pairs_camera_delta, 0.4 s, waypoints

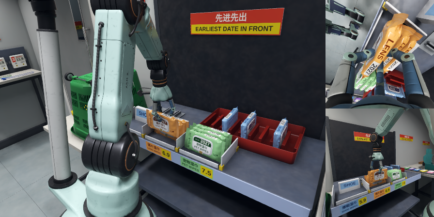R 1 37 943, 8 90 43, 63 -38 68, 24, tips 0 -21 147, 16 11 146, -17 11 146. Base. Camera 556, -8 -90 -43

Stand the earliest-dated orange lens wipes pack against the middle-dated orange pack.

position x=+2 y=+33 z=+15 rotation rx=-0.8 ry=+1.0 rz=-0.1 grip=-2 thumb thumb_x=+0 thumb_y=+2 thumb_z=-1 index index_x=+1 index_y=-1 index_z=+0 middle middle_x=+0 middle_y=-2 middle_z=+0 | base forward=+0 left=+0 turn_left=+0.0
